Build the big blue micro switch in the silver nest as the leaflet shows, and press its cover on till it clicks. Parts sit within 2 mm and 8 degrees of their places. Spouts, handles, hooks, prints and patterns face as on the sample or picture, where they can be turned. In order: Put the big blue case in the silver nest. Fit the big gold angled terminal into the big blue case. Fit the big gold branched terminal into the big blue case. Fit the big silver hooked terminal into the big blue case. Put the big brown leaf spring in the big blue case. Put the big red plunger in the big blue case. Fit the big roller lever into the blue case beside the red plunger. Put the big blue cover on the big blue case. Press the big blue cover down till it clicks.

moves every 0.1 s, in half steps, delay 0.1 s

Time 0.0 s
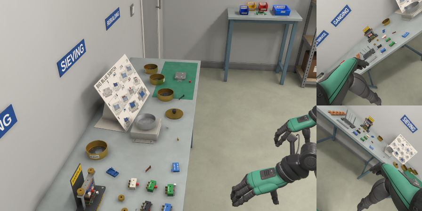C533 R631697472501600500401501516096t515488623i521606624m504606625r487607622l472604602e710659534 L566677390501600499599499483096t515512623i521394624m504394625r487393622l472396602e639684346

hold
Lm500502500
Li498500500m500519499r500511501l500502501
Li496500500m500544485r500542494l502524507
Li495500500m501555462r502563467l506554496
Lm502541456r503551448l507561468
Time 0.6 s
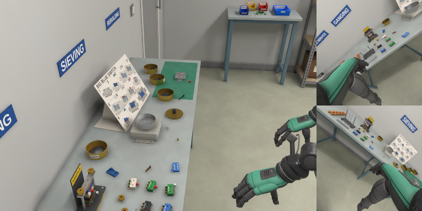C533 R631697472501600500401501516096t515488623i521606624m504606625r487607622l472604602e710659534 L566677390501600499599499483086t515512623i518395624m504428617r487423620l473411608e639684346

Li498500500m502517469r502523457l505538455
Ll501511465
Lm500501494l500500486
Lm500500496r500500498l501500497
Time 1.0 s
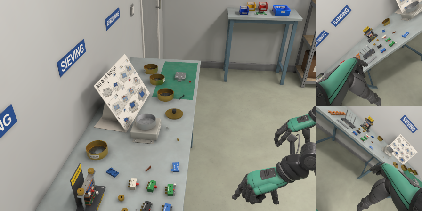C533 R631697472501600500401501516096t515488623i521606624m504606625r487607622l472604602e710659534 L566677390501600499599499483072t515512623i516395624m506456578r490460571l478462564e639684346

Rm500498500 Lm500500497r500500498l501500498
Ri498500500m500481499r500489501l500498501 Lr500500498
Ri496500500m500456485r500458494l502476507 Lr500500498l500500498
Ri495500500m502445462r502437467l506446496 Lr500500498
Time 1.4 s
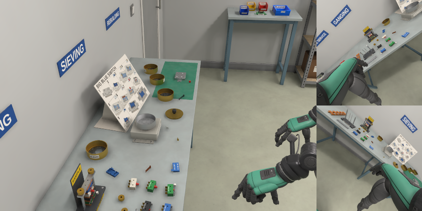C533 R631697472501600500401501516096t515488623i520606624m504594625r487599622l472602603e710659534 L566677390501600499599499483072t515512623i515394624m506456575r490461569l479462562e639684346

Rm502459456r503450447l507439468 Ll500500499
Ri498500500m502483469r502477457l504463454 Ll500499499
Rl502489463 Lr500499499
Rm500499494l501500487
